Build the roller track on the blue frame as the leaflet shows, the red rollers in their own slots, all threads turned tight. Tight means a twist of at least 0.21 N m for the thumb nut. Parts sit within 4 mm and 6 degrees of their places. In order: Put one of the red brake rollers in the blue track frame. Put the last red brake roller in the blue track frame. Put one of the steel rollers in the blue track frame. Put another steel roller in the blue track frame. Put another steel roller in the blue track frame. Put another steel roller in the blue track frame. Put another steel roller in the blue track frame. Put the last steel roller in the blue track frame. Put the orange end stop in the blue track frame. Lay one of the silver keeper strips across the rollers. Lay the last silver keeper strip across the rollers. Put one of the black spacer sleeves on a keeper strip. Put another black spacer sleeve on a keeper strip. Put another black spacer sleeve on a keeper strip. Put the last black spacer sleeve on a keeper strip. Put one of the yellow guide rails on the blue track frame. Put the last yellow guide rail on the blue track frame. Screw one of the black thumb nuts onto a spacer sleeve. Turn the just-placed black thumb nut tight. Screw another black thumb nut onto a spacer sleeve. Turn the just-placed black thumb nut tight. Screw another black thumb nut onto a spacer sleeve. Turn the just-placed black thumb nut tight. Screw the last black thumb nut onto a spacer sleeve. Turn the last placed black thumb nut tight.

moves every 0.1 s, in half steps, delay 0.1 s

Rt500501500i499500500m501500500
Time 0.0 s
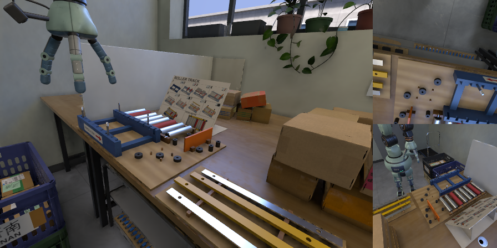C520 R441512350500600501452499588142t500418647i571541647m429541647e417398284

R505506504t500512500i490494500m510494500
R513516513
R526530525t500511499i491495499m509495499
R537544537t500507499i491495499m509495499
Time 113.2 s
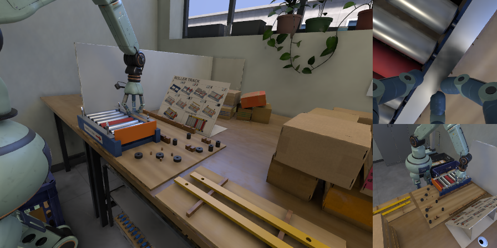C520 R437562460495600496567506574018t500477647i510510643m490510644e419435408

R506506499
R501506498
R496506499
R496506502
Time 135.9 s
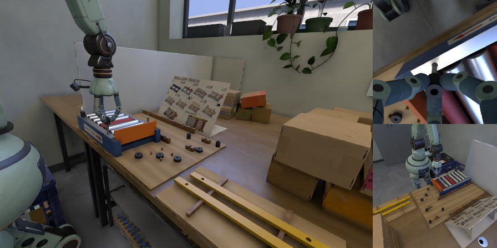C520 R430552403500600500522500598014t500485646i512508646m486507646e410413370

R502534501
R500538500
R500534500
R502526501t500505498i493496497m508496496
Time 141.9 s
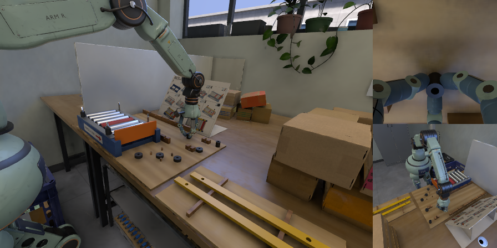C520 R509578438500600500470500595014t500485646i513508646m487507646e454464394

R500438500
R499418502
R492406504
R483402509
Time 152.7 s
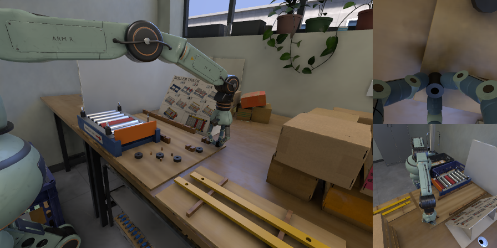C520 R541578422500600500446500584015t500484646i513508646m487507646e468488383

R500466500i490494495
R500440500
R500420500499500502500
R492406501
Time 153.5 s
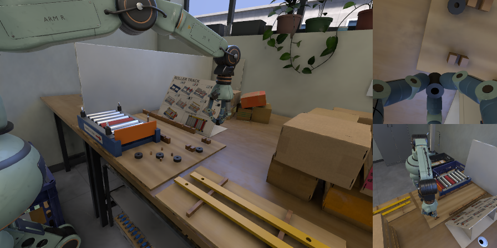C520 R536551423500600500446500584014t500485646i513507646m487507646e463466383

R403484523
R400496524
R399498525
R396498526
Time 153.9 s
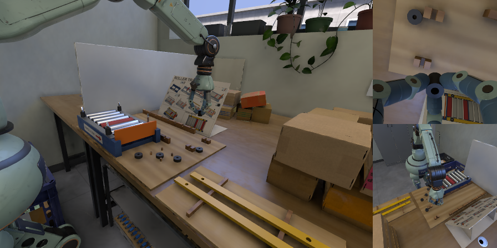C520 R513546429500600500447500585014t500485646i513507646m487507646e447444385

R398498524
R398500524
R400500524
R399500525
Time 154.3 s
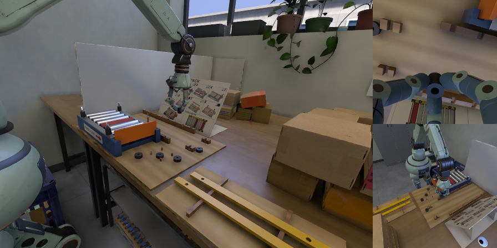C520 R491546434500600500447500585014t500485646i513507646m487507646e436434386

R402500525500498500500
R408500524
R418500520499500502500m509496496
R441502514
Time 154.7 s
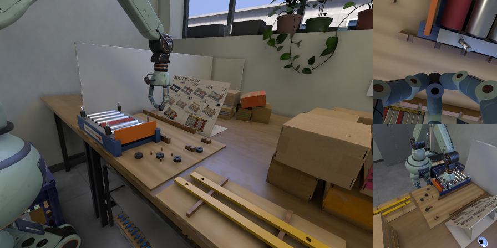C520 R470546440501600500446500584014t500485646i513507646m487507646e426429387

R463502509
R482502504
hold
hold
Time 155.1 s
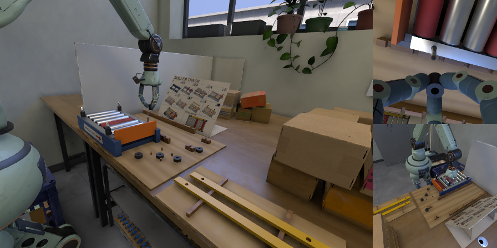C520 R463546442500600500446500584014t500485646i513507646m487507646e424428388

hold
R497504488
R491510475
R490514474
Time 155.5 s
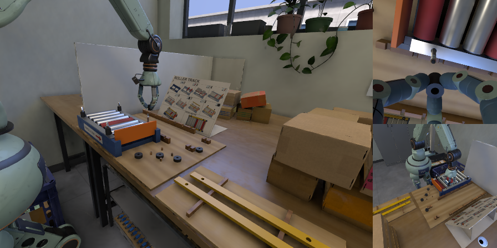C520 R462548439500600500446500584014t500485646i513507646m487507646e424427387

R492516481
R496516489
R498514496
R500512500
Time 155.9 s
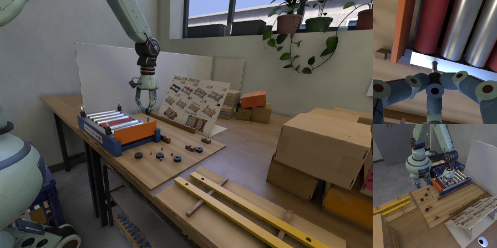C520 R461551436500600500446500584014t500485646i513507646m487507646e424427387

R500510500
R500506500
hold
hold
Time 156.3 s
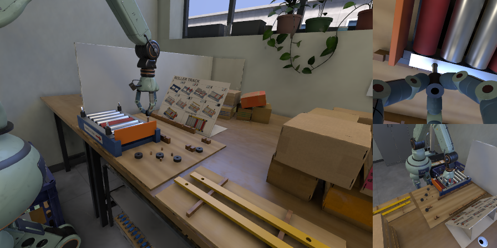C520 R461552436500600500446500584014t500485646i513507646m487507646e425428387

R500512500
R500524500
R502534501
R502538501
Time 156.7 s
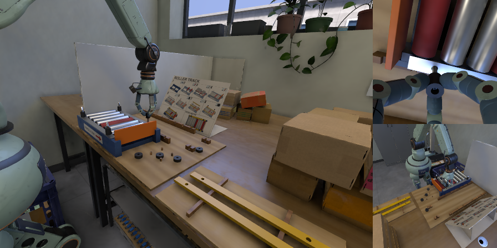C520 R461556436500600500446500584014t500485646i513507646m487507646e426429389

R500534500
R499526502t500506498i493495496m507498497
R499514502t500502499i497498499m502499499
Rt500499500i501501500m499501500
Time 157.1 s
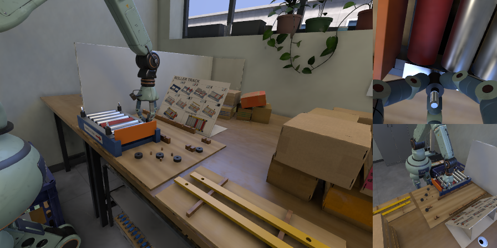C520 R461563436500600499446500584015t500484646i514507646m487507646e428433392

Rt500497500i502502500m497502500
R500500500t500497500i503502500m497502500
hold
Ri503502500m498501500
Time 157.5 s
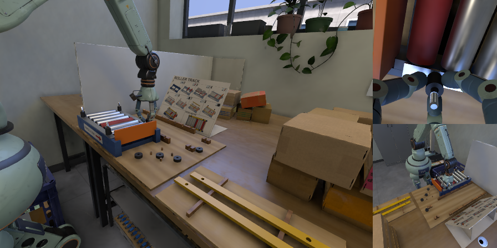C520 R461562437500600500446500584021t500481646i516509646m484509646e428433392

Rt500499500m498501500
Rt500499500
Rt500498500
hold
Rm499501500
hold
R500498500m500501501
R500484500m500500501
R501466498
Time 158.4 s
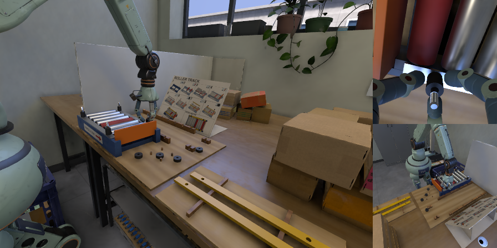C520 R461562436500600500446500584027t500478646i519510646m481511646e428432391

R502446494
R510434485500502500500t500494501i506504500m494503500
R526454454500510500500
R542484424500518500500
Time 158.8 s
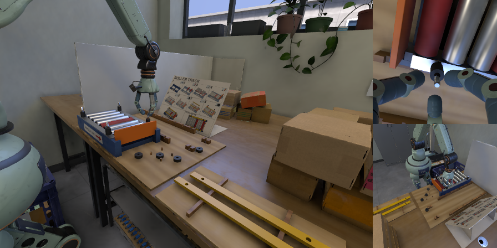C520 R462550434500600500447500585032t500476647i521512646m479512647e425426384

R552500411500524500500
R553500409500528500500
R549500409497532500500
R549500409498534499500
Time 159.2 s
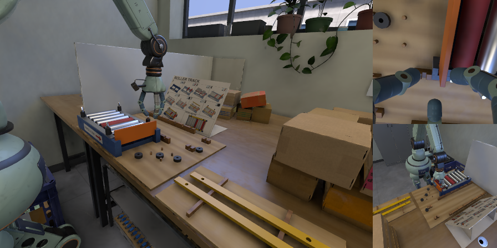C520 R473549414500600501465499593040t500473647i524514647m476514647e429423375

R550500410498538499500
R550500410500540500500
R549500411500540500500
R550500410498540499500
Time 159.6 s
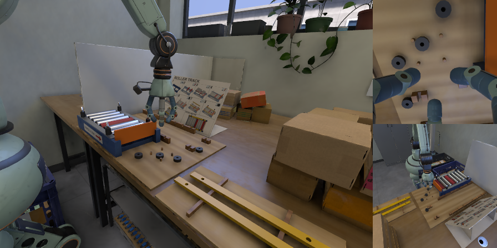C520 R483549397500600501489499599040t500473647i524514647m476514647e432422369

R550500410497542500500
R550500410497542500500
R550500410498540499500
R550500410498540499500
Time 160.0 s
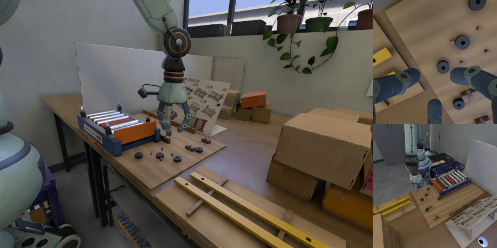C520 R495549374500600500524500597040t500473647i525514647m476514647e439423360

R550504410498538499500
R546514414498536499500
R539534434498534499500
R526554457498530499500
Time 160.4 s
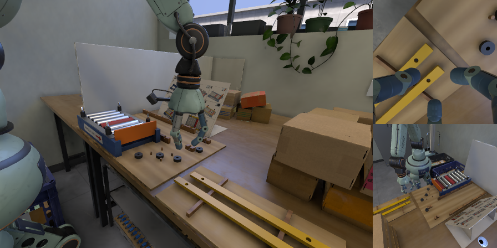C520 R505552355500600501550500586040t500473647i525514647m476514647e447427352

R512552479498526499500
R503536492498520499500
R498518499500512500500
R500506500
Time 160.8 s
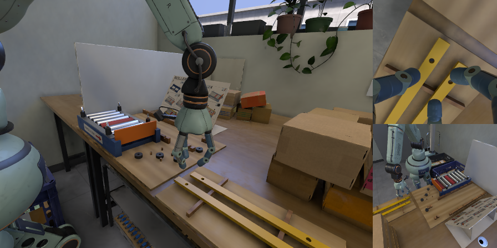C520 R508561351500600500565500576040t500473647i524514647m476514647e452432352

hold
hold
R511504493
R523510480
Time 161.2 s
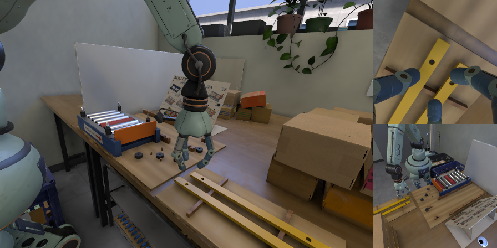C520 R509562350500600500565500576040t500473647i524514647m476514647e453433351

R540520465
R556526455
R565530446
R570530443
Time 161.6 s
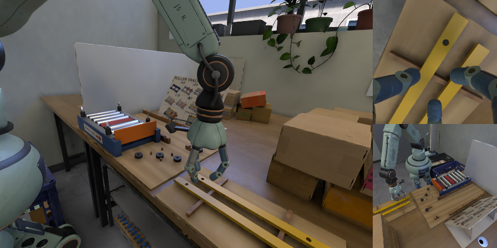C520 R520567341499600500565500576040t500473647i524514647m476514647e461441346

R567532443
R559534450
R544534463
R526530477
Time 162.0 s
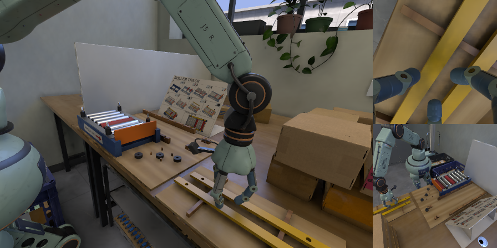C520 R532573331499600500565500576040t500473647i524514647m476514647e468451341

R512526491
R504524498t500506500i495497500m505497500
R500516500i491495500
R498506499498502499500t500506500i496498500m505497500
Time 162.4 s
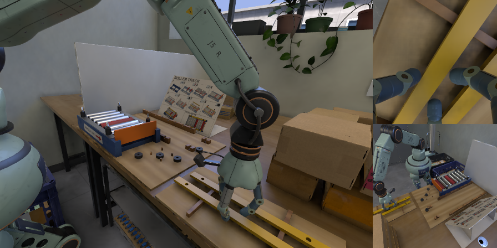C520 R534579329500600500565500576033t500476647i521512647m478512647e471457339

Rt500501500i495497500m501500500
R500500500500500500500t500504498i497497498m504498498
Rt500508497i492494496m508494496
Rt500512495i489492494m512492494
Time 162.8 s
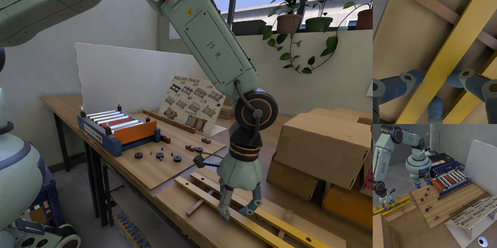C520 R534579329500600500566500575028t500477647i518511646m481512646e471457339

Rt500512495i489492494m511492495
Rt500512495i492492496m508492496
R500498500i493493496m507493496
R500484500
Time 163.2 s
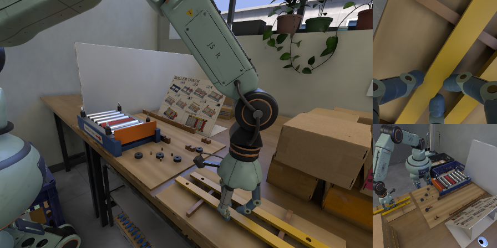C520 R534579329500600500566500575022t500478647i513511645m486511645e471457339

R500464500
R500440500
R500422500
R496414502
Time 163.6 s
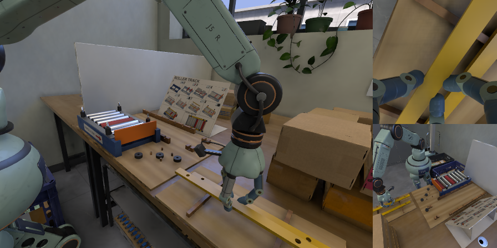C520 R534569329500600500566500575021t500478647i513511645m487511644e469453339

R489414507
R474422520
R456438537i495492497m505493497
R435462554
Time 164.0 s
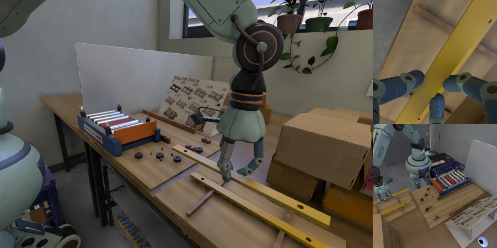C520 R528551333500600500566500575021t500478647i513511645m487511644e458437342

R421484562
R417496564
R417498567i494493496m506493496
R417500567
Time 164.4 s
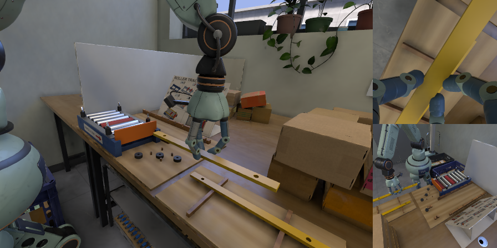C520 R511549347501600500566500575021t500478647i513511645m487511644e447427349

R415500566
R417500564
R417498564
R415498566500502500500
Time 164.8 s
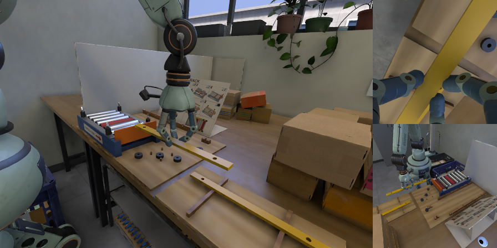C520 R492549362500600500566500575021t500478647i512511644m487511644e436420356

R417500567
R418500566
R420500564
R418500563
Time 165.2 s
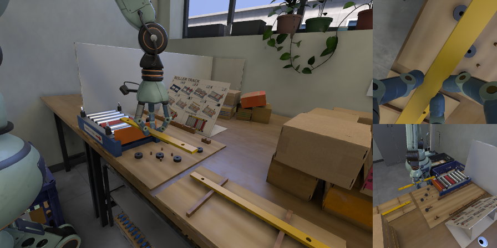C520 R474549376501600499567500575021t500478647i512511644m487511644e426416361

R415498566
R417498567
R418500566
R418500566
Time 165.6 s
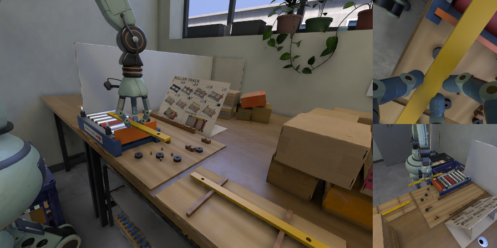C520 R456549391501600499567500575021t500478647i512511644m487511644e417413364

R418500566500502503500
R417500567
R417500567
R417500567502500501500
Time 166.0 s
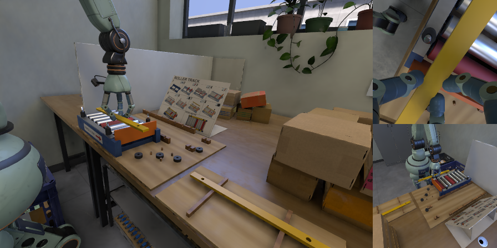C520 R438549405500600499567500574021t500478647i512511644m487511644e411412369

R417500567
R420500567
R420500567
R424500562
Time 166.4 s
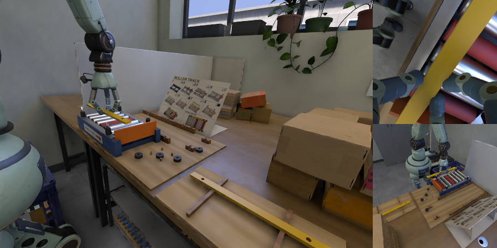C520 R420549420501600499567500574021t500478647i512511644m487511644e406414375

R430502557502502501500
R452506541
R474512523
R490510510
